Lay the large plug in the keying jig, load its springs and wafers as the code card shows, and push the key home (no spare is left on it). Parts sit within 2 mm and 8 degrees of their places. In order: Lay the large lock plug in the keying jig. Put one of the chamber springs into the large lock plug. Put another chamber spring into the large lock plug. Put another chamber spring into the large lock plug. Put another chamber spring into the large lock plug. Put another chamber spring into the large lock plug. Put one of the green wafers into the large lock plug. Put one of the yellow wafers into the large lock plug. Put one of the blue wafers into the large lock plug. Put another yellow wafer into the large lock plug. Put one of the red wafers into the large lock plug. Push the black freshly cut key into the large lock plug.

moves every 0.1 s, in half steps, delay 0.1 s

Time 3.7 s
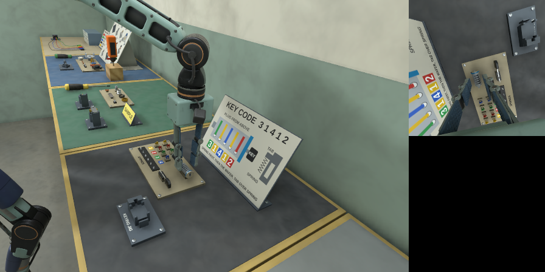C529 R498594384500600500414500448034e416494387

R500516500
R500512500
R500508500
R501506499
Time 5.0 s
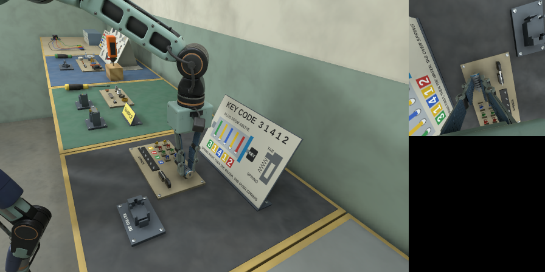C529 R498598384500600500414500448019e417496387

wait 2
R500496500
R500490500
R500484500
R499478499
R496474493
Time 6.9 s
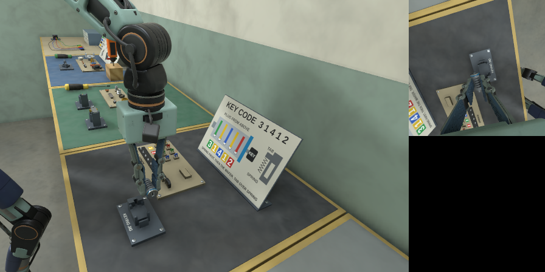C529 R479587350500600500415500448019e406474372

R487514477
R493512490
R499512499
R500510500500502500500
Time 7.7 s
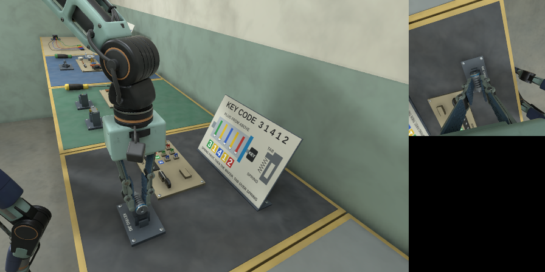C529 R475592345500600500414500449019e406474369

R501500501
R503504500499500501500
R503508500
R500508500
R500508500
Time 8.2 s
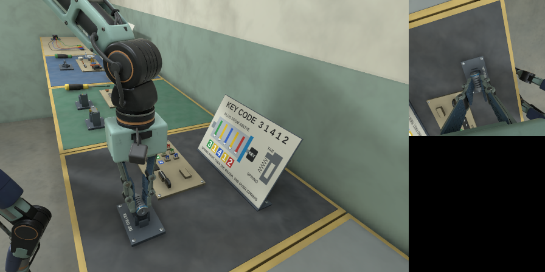C529 R476593345499600499414499449019e407475369

R500510500
R500510500
R500510500
R500510500
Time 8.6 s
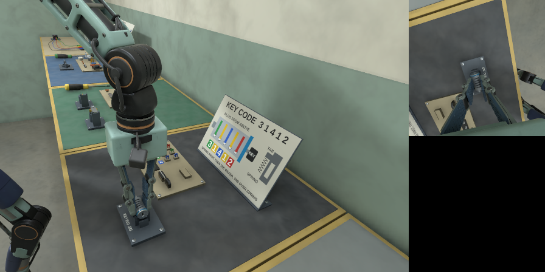C529 R476595345499600499414499449019e407476369

R500508500
R500504500
R500502500
hold
hold
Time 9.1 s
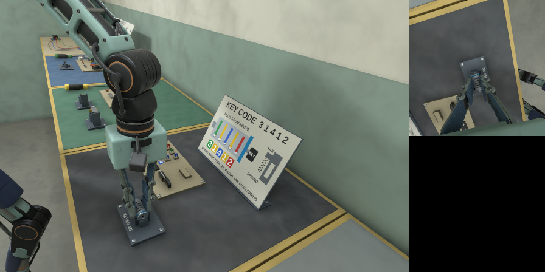C529 R476596345499600499414499449019e408477369

R500502500500500500510
R500502500500500500509
hold
hold
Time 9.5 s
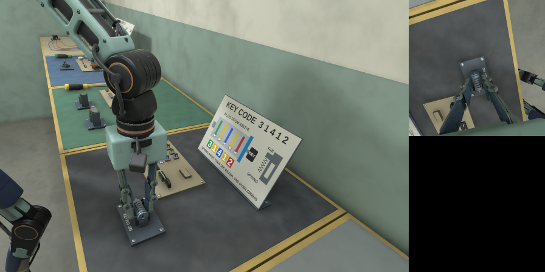C529 R476597345499600499414499449028e408477369

R500496500
R500492500
R500488500
R500484500
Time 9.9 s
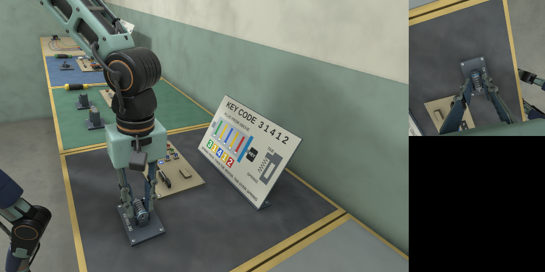C529 R476595345499600499414499449028e408477369

R500480500
R500474500
R500474503500494500500
R500482508500486497500
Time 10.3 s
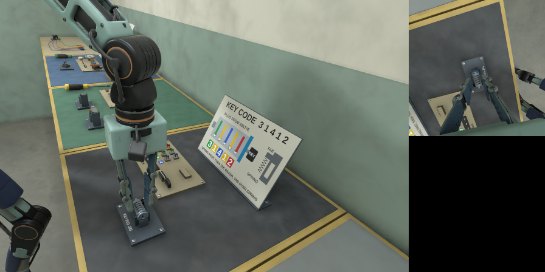C529 R476590345499600499414499449028e406475369

R499488517499476496500
R499490525497468494500
R500492533499464493500
R500496541500464494500
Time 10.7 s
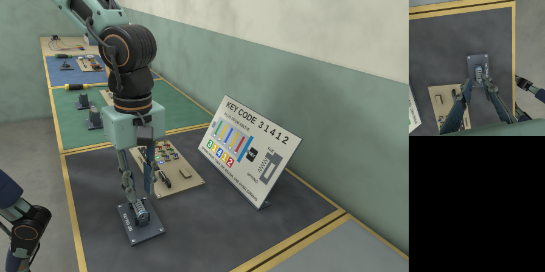C529 R476588349503600498426501432028e403470371

R500496541497464494500
R501498545499462493500
R500498544499462493500
R500500544499462493500
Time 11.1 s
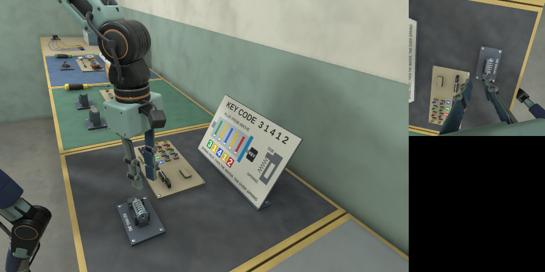C529 R476587359509600499448504414028e400466372

R500502547499462493500
R499504545500464494500
R500502544500464494500
R502502542499464493500
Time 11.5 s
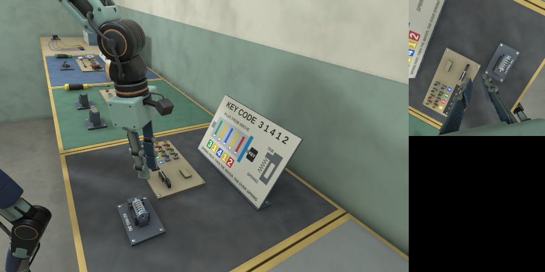C529 R476588369514599502475505403028e398464373

R499506542497464494500
R500508544499462493500
R502508542499462493500
R500508541499464493500
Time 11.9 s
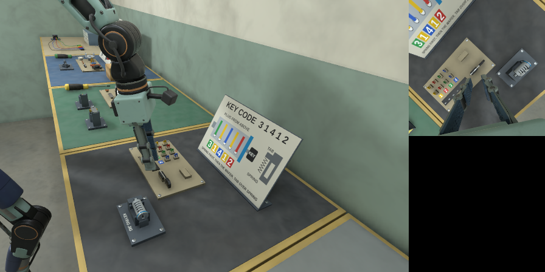C529 R476589378518598505504504400028e397462374

R499512540500464494500
R500514535500462494500
R501516530499464493500
R501516521499466493500
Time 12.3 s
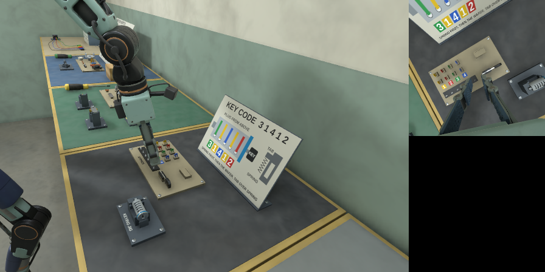C529 R476591386521597509532502405028e398463372

R500514514499470496500
R500510506500476497500
R500506503500486497500
R499502499500494497500
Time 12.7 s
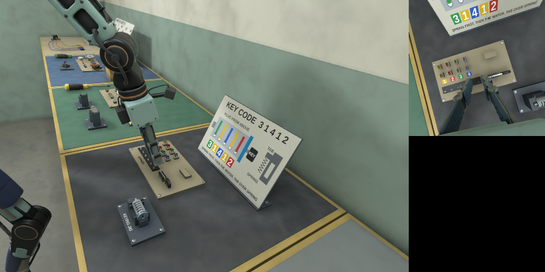C529 R476594389522597513550500414028e399465368

R500500500
hold
hold
R500502500500500500481
R500506500500500497500
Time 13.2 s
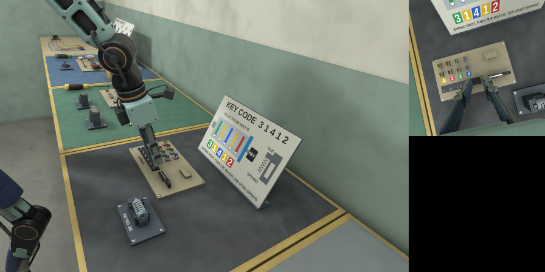C529 R476594389523596513552499414028e399465367

R500512500
R500518500
R499518501
R499516501
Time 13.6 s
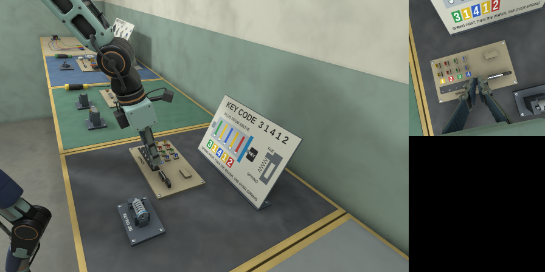C529 R476597389524596513552499414008e400466367

R500512500
R500508500
R500504500
hold
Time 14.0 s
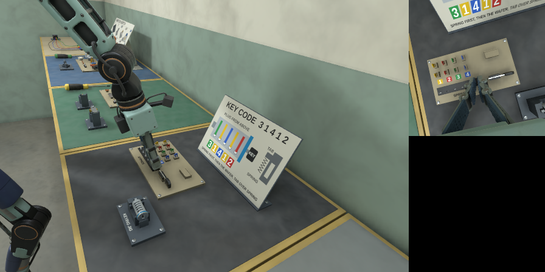C529 R476599389524596513552499414008e401468367

hold
hold
R500500500500500500492
hold
hold
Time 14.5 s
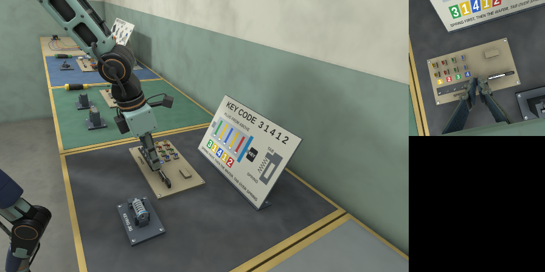C529 R476600389524596513552499414005e401468367

hold
hold
hold
R500496500
R500492500
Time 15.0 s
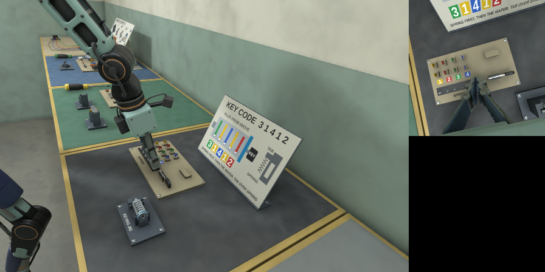C529 R476600389524596513552499414002e401468367

R500488500
R500486500
R499476493
R499468482
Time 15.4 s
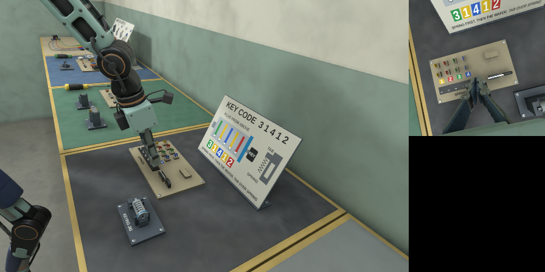C529 R476597389524596513552499414002e400466367

R497464459
R496464438
R494468421
R494474406
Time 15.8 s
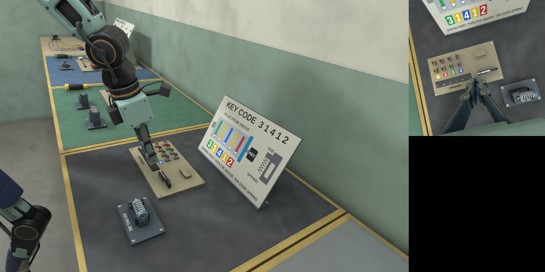C529 R475589378524596513552499414002e395462362

R495482401
R493488402
R496496414
R495502431
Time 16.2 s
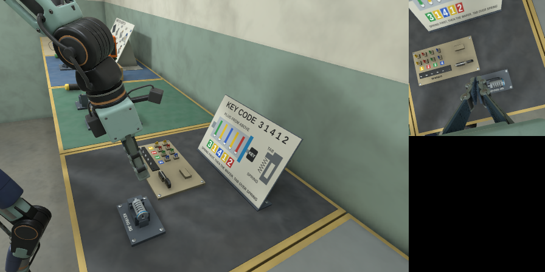C529 R474585357524596513552499414002e390462350

R497510450
R498514466
R499514484
R500512494
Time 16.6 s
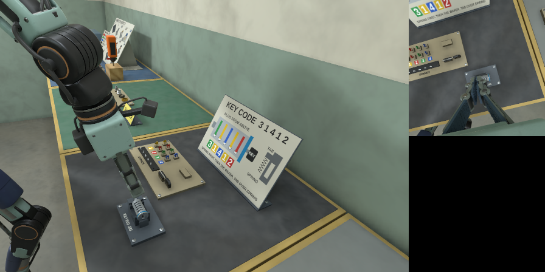C529 R473587347524596513552499414002e389464344

R500510500
R501508501
hold
R500500500
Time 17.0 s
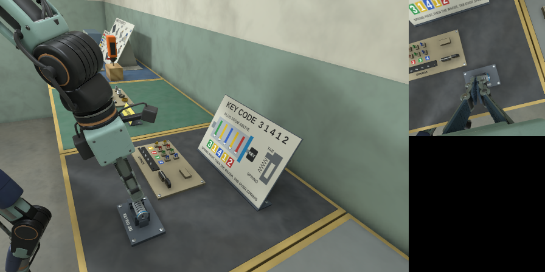C529 R473589347524596513552499414002e390465343

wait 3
R500502500
R501504499500500503500
R501508499
R500508500
